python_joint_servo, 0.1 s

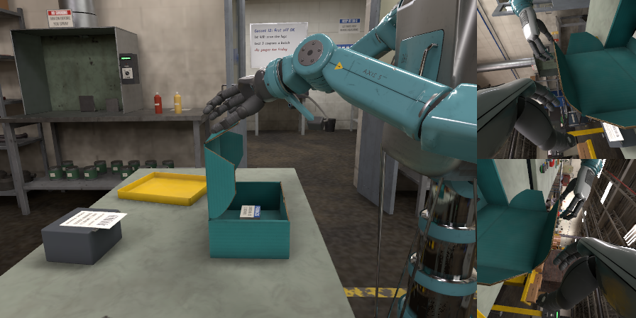R joints 46 46 -61 118 10 -37 -5, 535 -113 292, 83 -5 -55, 22 94 25, 60, tips 15 9 124, 21 84 125, 4 84 125. L joints 27 39 -37 121 21 -42 -29, 529 138 292, 82 9 -56, -27 93 -25, 59, tips 15 -10 124, 21 -84 125, 4 -84 125. Torso joints 423. Base. Camera 428 747 370, 9 -97 -25, -100 -9 -2
right.servo_j([0.802, 0.804, -1.064, 2.062, 0.174, -0.646, -0.079])
right.gripper.move(0.060)
right.move_thumb(0.015, 0.009, 0.124)
right.move_index(0.021, 0.084, 0.125)
right.move_middle(0.004, 0.084, 0.125)
left.servo_j([0.474, 0.677, -0.640, 2.105, 0.364, -0.737, -0.501])
left.gripper.move(0.059)
left.move_thumb(0.015, -0.010, 0.124)
left.move_index(0.021, -0.084, 0.125)
left.move_middle(0.004, -0.084, 0.125)
torso.move(0.423)
base.move(0.000, 0.000, 0.000)

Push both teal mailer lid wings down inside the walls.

right.servo_j([0.907, 0.803, -1.100, 1.985, 0.412, -0.636, -0.081])
left.servo_j([0.550, 0.664, -0.629, 2.032, 0.538, -0.794, -0.482])
left.gripper.move(0.060)
left.move_middle(0.005, -0.084, 0.125)
